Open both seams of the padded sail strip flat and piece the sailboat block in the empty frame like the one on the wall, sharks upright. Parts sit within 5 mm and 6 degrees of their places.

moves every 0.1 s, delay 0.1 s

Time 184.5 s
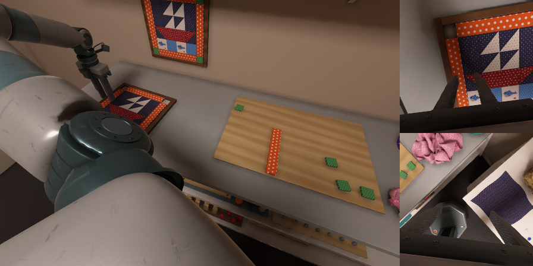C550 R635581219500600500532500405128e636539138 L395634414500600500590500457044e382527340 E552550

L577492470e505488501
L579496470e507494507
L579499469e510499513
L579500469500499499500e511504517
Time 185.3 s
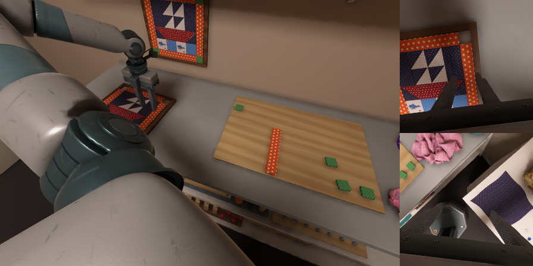C550 R635581219500600500532500405128e636539138 L449631394499600501591501459050e388524347 E552550

L579500470
L579500469500499499500
L579500470
L579499470
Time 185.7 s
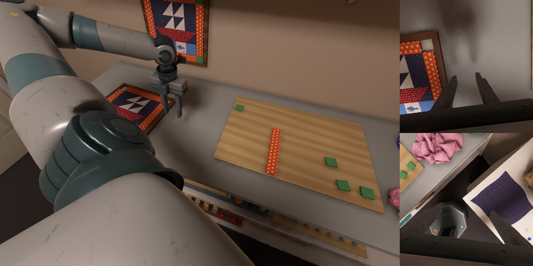C550 R635581219500600500532500405128e636539138 L480632382499600500592501460050e400542363 E552550

L579499470500499500500
L579499470
L579500469500499500500e581570533
L578500470e588560526
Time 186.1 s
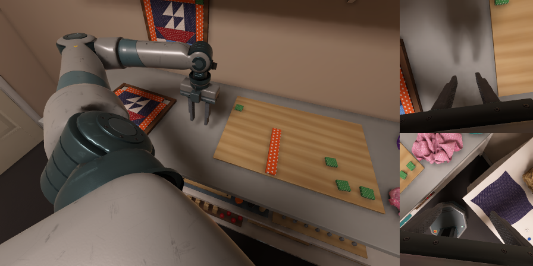C550 R635581219500600500532500405128e635539137 L507632372499600500592501461050e423568377 E552550

L579499469500499499500e592549520
L579499469e593535515
L579499469e592514512
L578499470e589497509
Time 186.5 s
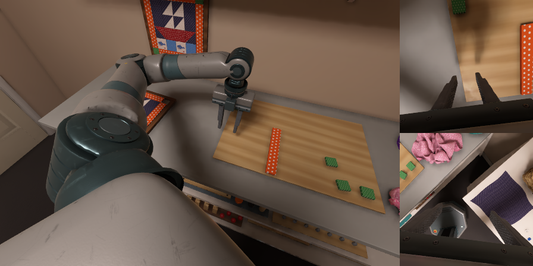C550 R635581219500600500532500405128e635539137 L531631362499600500592501462050e447580382 E552550

L577499470500499500500e587492504
L575500471e583495497
L567502474500499499500e574492493
L557504478e560494491
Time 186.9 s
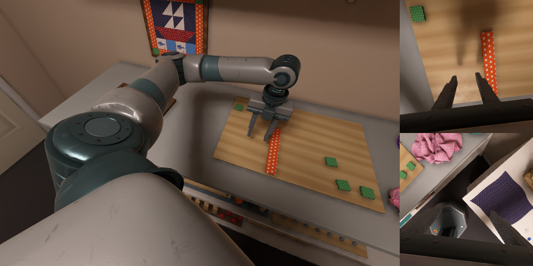C550 R635581219500600500532500405128e635539137 L558632352498600500593501463050e477579384 E552550

L540507484e540498492
L526510489
L512509495
L504507498
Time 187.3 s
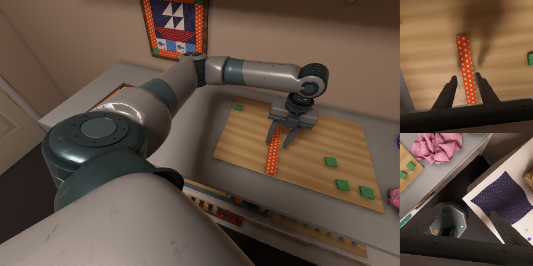C550 R635581218500600500532500405128e635539137 L572635347499600500593501463050e495579380 E552550

L500504500
L499503500
hold
hold
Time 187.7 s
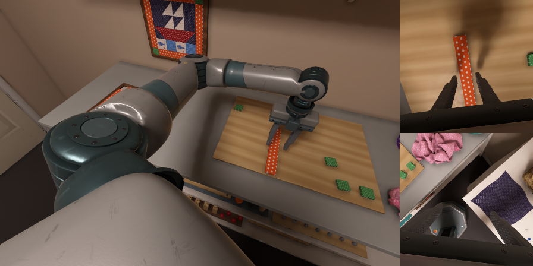C550 R635581218500600500532500405128e635539137 L572636347499600500593501463050e495579380 E552550

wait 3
L498499501
L498500501
hold
hold
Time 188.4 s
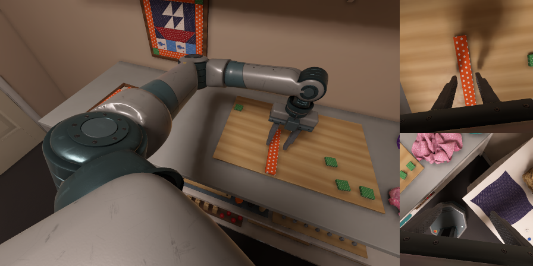C550 R635581218500600500532500405128e635539137 L572636347499600500593501463050e495579380 E552550

hold
L499503500500499500500
L498508500
L498512500
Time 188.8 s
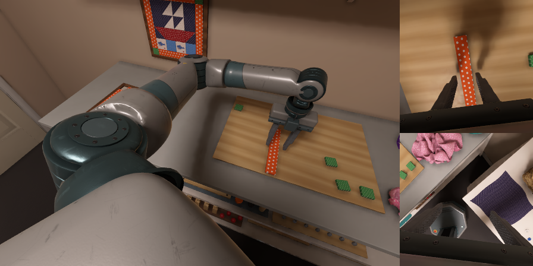C550 R635581219500600500532500405128e635539137 L572637347499600500593501463050e495580380 E552550

L499512500
L499510500
L499507500
L499504500
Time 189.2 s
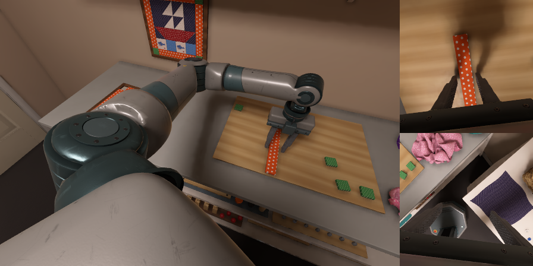C550 R635581218500600500532500405128e635539137 L572641347499600500593501464050e494582380 E552550

L499502500
hold
hold
L499499500500500500480
hold
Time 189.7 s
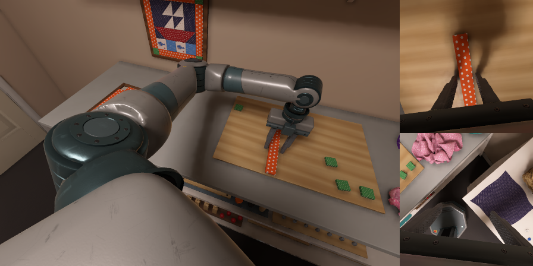C550 R635581218500600500532500405128e635539137 L572642347499600500593501464050e494583380 E552550

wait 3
L499500500500500500492
hold
hold
L498491500
L494482501
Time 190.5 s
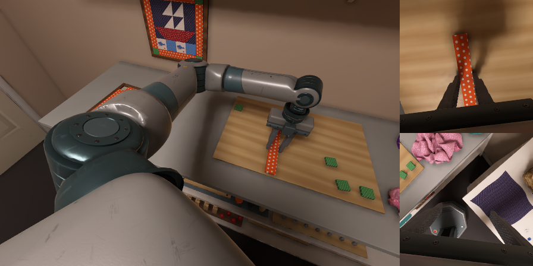C550 R635581219500600500532500405128e635539137 L572642347499600500593501464035e494583380 E552550

L480474507500504499500
L462474513500508500500
L444478520500513500500
L431484524500517500500
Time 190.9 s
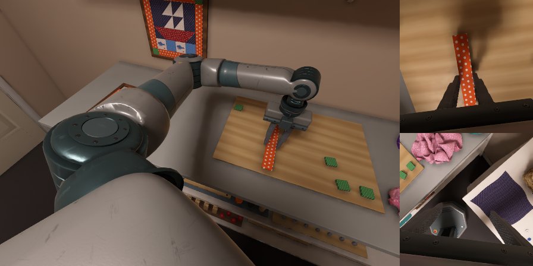C550 R635581218500600500532500405128e634539137 L564635350500600500591500458035e484578383 E552550

L424491525499520500500
L421495524499521501500
L420498523500521501500
L420499521500521501500
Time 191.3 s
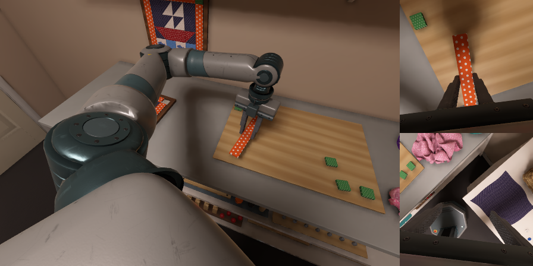C550 R635581218500600500532500405128e635539137 L542632358500600500581500441035e462574385 E552550

L421499519500521501500
L421499517500521501500
L422499516500521501500
L423498515500521500500
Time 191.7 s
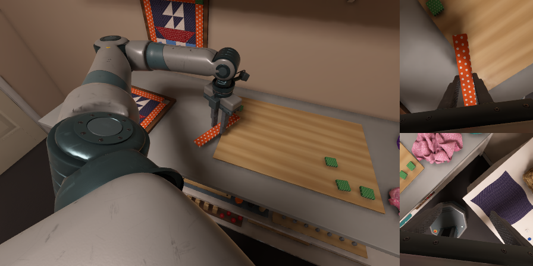C550 R635581219500600500532500405128e635539137 L512632365500600500561500420035e424562378 E552550

L423498513500521500500
L423498511500521500500
L422498510500521501500e437459451
L422499509500521501500
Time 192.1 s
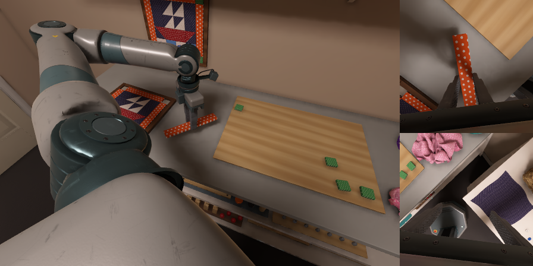C550 R635581219500600500532500405128e636539137 L485631370500600500539500408035e399547363 E552550

L421499507500521500500
L419499506500521500500
L418498504500521500500e460463438
L418498504500521501500e466467440
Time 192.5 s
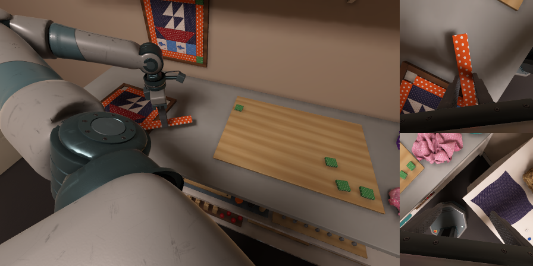C550 R635581219500600500532500405128e636539138 L461632373500600500518500402035e385537347 E552550

L418498501500521501500e471473441
L418498500501521501500e476477443
L419499499501521500500e480482446
L421500498500521500500e483486450
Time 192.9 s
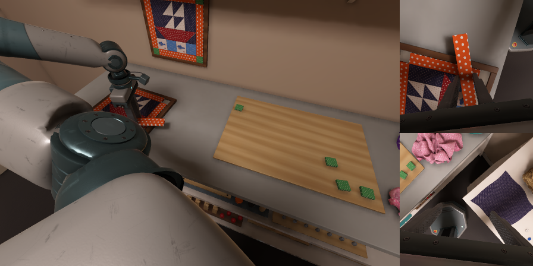C550 R635581219500600500532500405128e636539138 L433631374500600500493500400035e374526326 E552550

L430502497500522501500e487493460
L441505496500521501500e490498469
L458508496500517501500
L473511497500512501500
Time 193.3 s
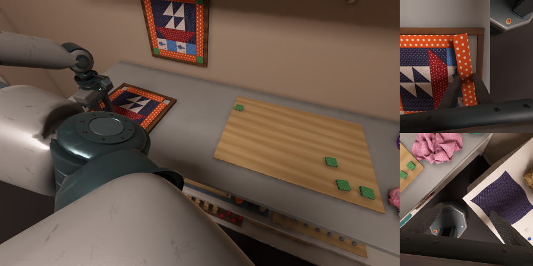C550 R636581219500600500532500405128e636539138 L406632374500600500465500406035e368523310 E552550

L487510498500507501500
L495507500
L499504499
hold
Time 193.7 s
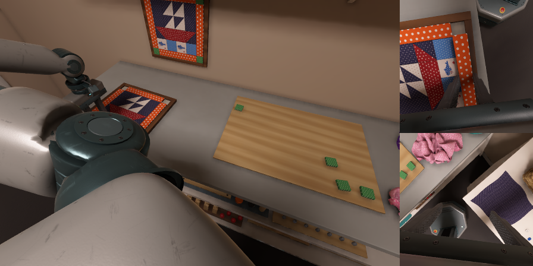C550 R636581219500600500532500405128e636539138 L401636373499600500457499409035e368524309 E552550

hold
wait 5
L500500498
hold
hold
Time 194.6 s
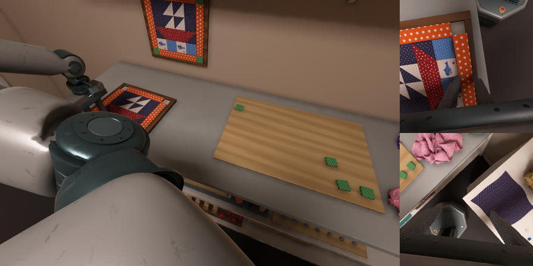C550 R636581219500600500532500405128e636539138 L401636373499600500458499409035e368524310 E552550

hold
L500503500
L500506501500501499500
L501509502
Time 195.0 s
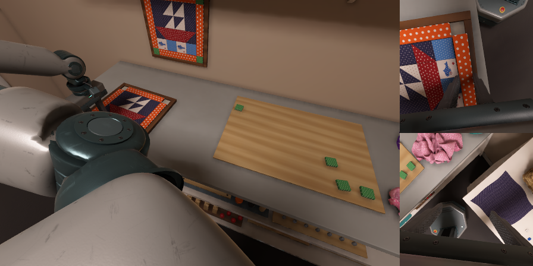C550 R636581219500600500532500405128e636539138 L402637373499600500457499410035e368525310 E552550

L501508502
L501507502
L500505502
L500504500
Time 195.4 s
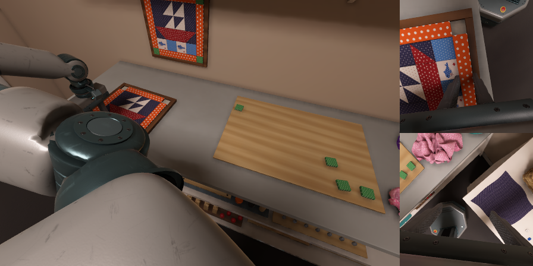C550 R636581219500600500532500405128e636539138 L402640374500600500457500410035e368526312 E552550

L500504499
hold
L499502499500500500510
L499500499501500500509
